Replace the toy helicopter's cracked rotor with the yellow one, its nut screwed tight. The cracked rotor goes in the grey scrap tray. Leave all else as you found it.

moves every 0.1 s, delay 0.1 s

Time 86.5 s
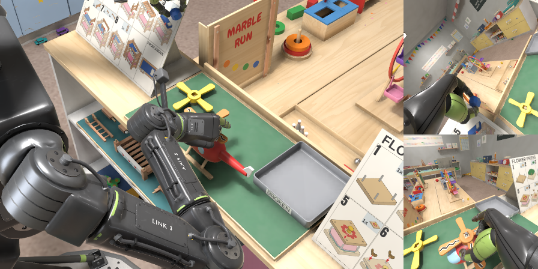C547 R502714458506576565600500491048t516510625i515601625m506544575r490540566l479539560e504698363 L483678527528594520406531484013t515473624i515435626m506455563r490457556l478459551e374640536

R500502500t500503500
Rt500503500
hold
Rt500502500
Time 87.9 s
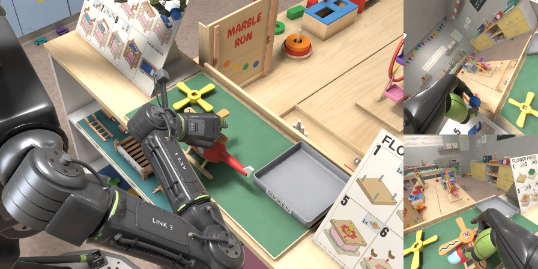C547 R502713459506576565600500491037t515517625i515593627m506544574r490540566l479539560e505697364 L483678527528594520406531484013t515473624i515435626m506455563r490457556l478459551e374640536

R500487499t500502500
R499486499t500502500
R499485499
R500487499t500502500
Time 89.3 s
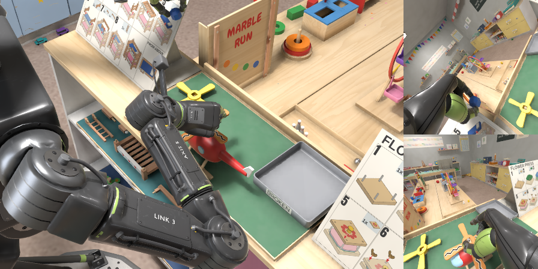C547 R502706459506576565600500491028t515525624i515592628m506543574r490540565l479539559e506695366 L483678527528594520406531484013t515473624i515435626m506455563r490457556l478459551e374640536

hold
Rt500502500
Rt500503500i499508498
Ri499509498
Rt500503500i500508498
hold
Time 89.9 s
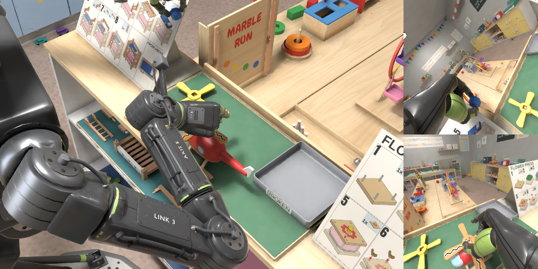C547 R502706459506576565600500491031t515527624i515600625m506544574r490540566l478539560e506695366 L483678527528594520406531484013t515473624i515435626m506455563r490457556l478459551e374640536

Rt500502500
Rt500502500
Rt500502500
hold
Rt500502500
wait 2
Rt500501500
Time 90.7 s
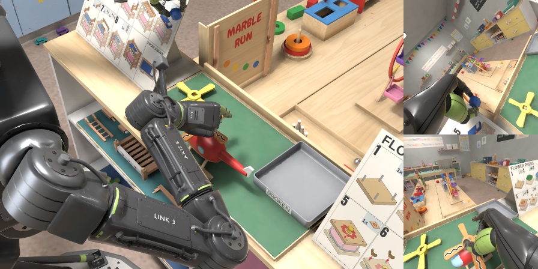C547 R502706459506576565600500491027t515531624i515602625m506544574r490540566l478539560e506695366 L483678527528594520406531484013t515473624i515435626m506455563r490457556l478459551e374640536

Rt500501500
Rt500501500
Rt501503499i500493502m500500499r500500499l501500499
Rt500499500i500497500m500499500r499500500l501500500
Rt500501500i500496500r499500500
Rt500499500i500500499r500500501
hold
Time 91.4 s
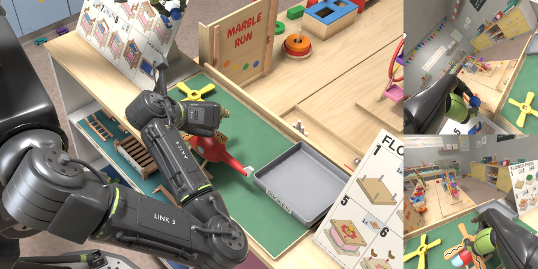C547 R502706459506576565600500491021t515532624i515593627m506543574r490540566l479539559e506695366 L483678527528594520406531484013t515473624i515435626m506455563r490457556l478459551e374640536

Rt500501500i500504498m500501500
Rt500500501i500504498
Rt500499500i500505499r500500499
Rt501507497i500496500m500500498r500500498l500500498
Rt500503500i500504498m500499500r500500499l500499500
Rt500500501i500502499r500500501l500500501
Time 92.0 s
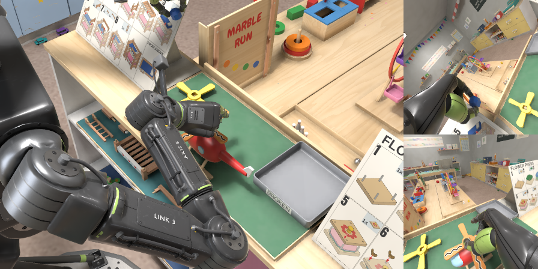C547 R502706459506576565600500491018t516535623i515592627m506544573r490540565l479539559e506695366 L483678527528594520406531484013t515473624i515435626m506455563r490457556l478459551e374640536

Ri499502498m500500501r500500501l500500501
Rt500501500i500497499
Rt500503500
Ri500495500
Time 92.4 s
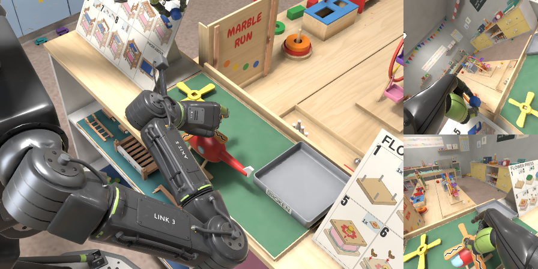C547 R502706459506576565600500491019t515534624i515593625m506543574r490540566l479539560e506695366 L483678527528594520406531484013t515473624i515435626m506455563r490457556l478459551e374640536

Rt500502500i500494500
Rt500503500i500494500
Ri500494500
Rt500503500i500494500
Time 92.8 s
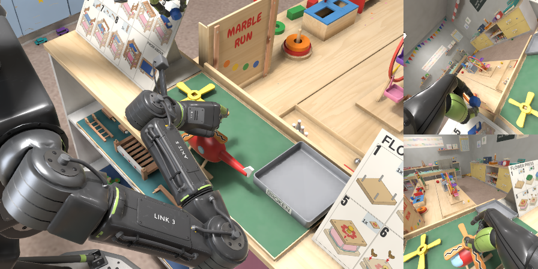C547 R502706459506576565600500491012t516538625i515586625m506544574r490540566l479539560e506695366 L483678527528594520406531484013t515473624i515435626m506455563r490457556l478459551e374640536

Rt500503500i500494500
Rt500504500i500495500
Rt499503500i500495500
Ri500495500
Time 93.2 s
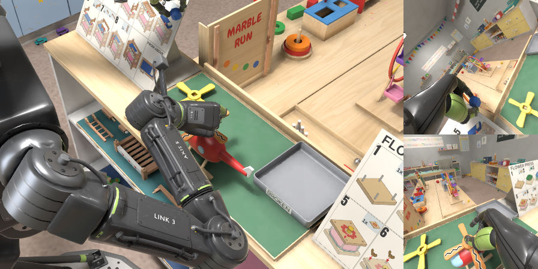C547 R502706459506576565600500491005t516542625i515580625m506544574r490540566l479539560e506695366 L483678527528594520406531484013t515473624i515435626m506455563r490457556l478459551e374640536

Ri500495500
Rt500501500i500496500
Ri500496500
Ri500496500
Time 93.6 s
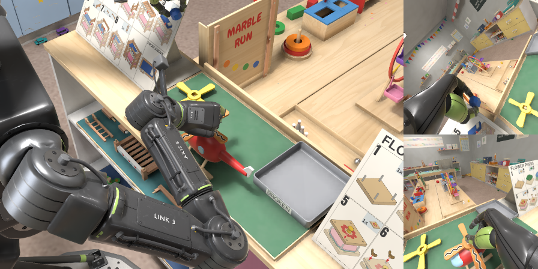C547 R502706459506576565600500491000t515543625i515572625m506543574r490540566l479539560e506695366 L483678527528594520406531484013t515473624i515435626m506455563r490457556l478459551e374640536

Ri500496500
Ri500496500
Ri500496500
Ri500496500
Ri500496500
Ri500496500
Ri500496500
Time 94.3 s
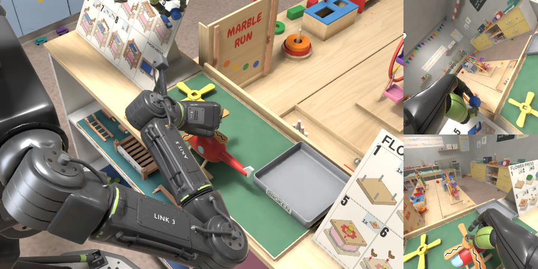C547 R502706459506576565600500491000t515543625i516566625m506543574r490540566l479539560e506695366 L483678527528594520406531484013t515473624i515435626m506455563r490457556l478459551e374640536

Ri500496500
Ri500496500
Ri500495500
Rt500490500i500501500
